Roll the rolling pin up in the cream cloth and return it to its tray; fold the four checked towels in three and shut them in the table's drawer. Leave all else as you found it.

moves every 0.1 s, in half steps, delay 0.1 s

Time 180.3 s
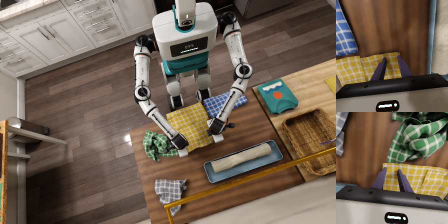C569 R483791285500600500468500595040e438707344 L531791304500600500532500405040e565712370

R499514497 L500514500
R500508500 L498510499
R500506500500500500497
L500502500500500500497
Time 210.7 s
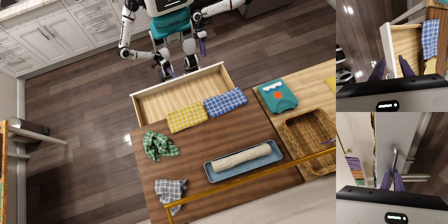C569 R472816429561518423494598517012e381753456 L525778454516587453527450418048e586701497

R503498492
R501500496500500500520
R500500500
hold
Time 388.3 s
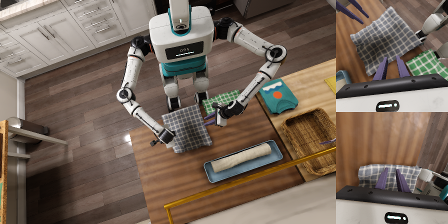C569 R463780306493597522469477592029e414707344 L520778326450587499518511598031e600692379

R503494491496500499503 L501494490479530487500e484480490
R503494491494500498500 L499494489481530487500e484480490
R503496491494500498504 L499496489481530487503e484484490
R503496491496500499500 L501498485479530487500
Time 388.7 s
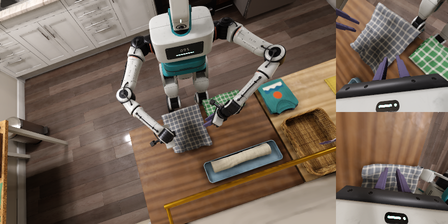C569 R464779304494598518469481593033e414707344 L521776324458591496542523588031e597689377

R503498491496500499500 L501498485479530487500
R503498491 L500498487480530489500
R503498491496500499500 L500498487480530489500
R506500489496500499503 L501500485485532488500
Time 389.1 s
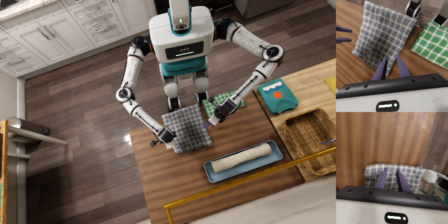C569 R464778302495599516469483593033e414706343 L521776321466593491563530572034e595687376

R504500489496502501500 L501500485491532490500
R503502492 L501502492496520494500
R501500496
hold
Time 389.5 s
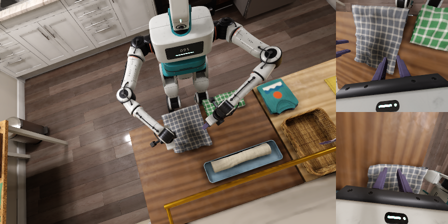C569 R465778300495599513469486594036e415706343 L521776318469595491576530557034e593688374

hold
R504500495498502499500 L501500492498516495503
R506500489496502499500 L501500485494530492500e479500487
R506502487496502499500 L500502483495534490500
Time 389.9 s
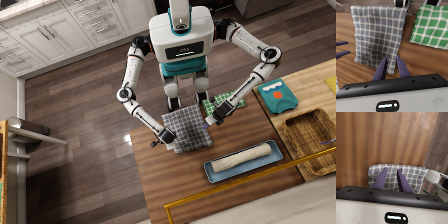C569 R466778299495599512470487594036e415706343 L521776317471595492581529550034e591688373

R505500487496502499500 L502502482495534490500
R506500487496502499500 L502502482495536490500
R507500486496504499503 L502502482492536491500
R505502485496504499500 L500502481492534491500
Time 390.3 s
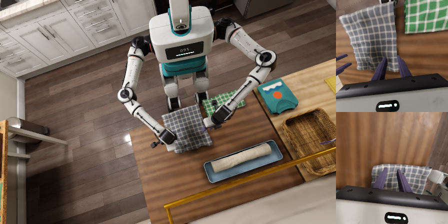C569 R467778296497599510471490595036e417706343 L521776314476597495594524525037e586690370

R505502487496502499500 L501502479493534489503
R506502489496502499500 L500502481493534489500
R506500489496502499500 L501502484494534492500e476496490
R505500491494502498500 L503502484494534492500e478498490
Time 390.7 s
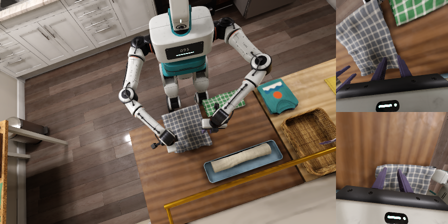C569 R468779293498600507473492596039e418707343 L521777310482598496598518499040e580690367

R505500491494502498500 L501500484493536489500
R503502492 L500504487494536492500
R503502492498502499503 L500504487498536495500
R504502493 L501504490499536496500
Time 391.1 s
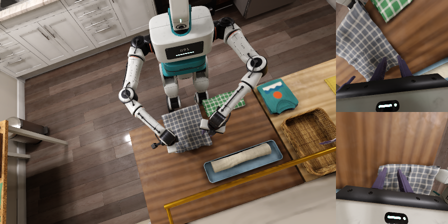C569 R469779292499600505475495597039e418707343 L522777307487599496595511472040e576692365

R504502493498500499500 L501502490498536495500
R504502493 L501504490498536495500
R503502492 L501504490499536496503
R502504494498500499500 L501506490499536496500e479506493
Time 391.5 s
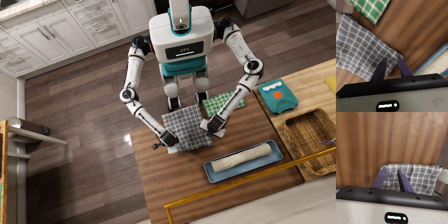C569 R470779290499600503475496597042e420707343 L522778304490599499584508447040e573695363

R504504495 L499506489498536495500e480500495
R504504495498500499500 L501506492498536495500
R504504495 L501506492499536496500
R503504497498500499500 L503506492499536496500
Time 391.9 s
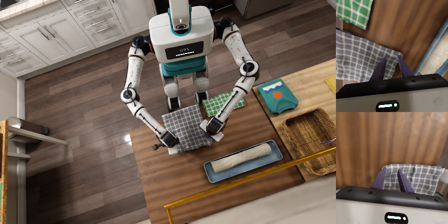C569 R471780289500600502475498597042e420707342 L522779302493600500567504426043e568696362

R503504497 L501506492498538495500
R501506496497500501500 L501508492498538495500
R503506497497500501503 L501508492498536495500
R503506497498500499500 L502508494499536496500
